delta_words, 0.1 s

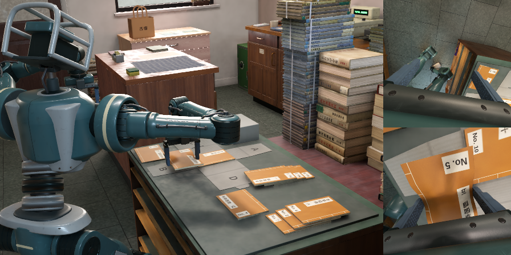R -68 667 1498, -1 100 0, 94 1 33, 103. L -470 501 1716, 0 100 0, 94 0 35, 110. Base. Camera 726, -2 34 94, 100 5 0

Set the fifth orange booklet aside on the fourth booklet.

R right 35 up 1 near 44 tipaway 0 close 1 L right 0 tipaway 0 B500500500
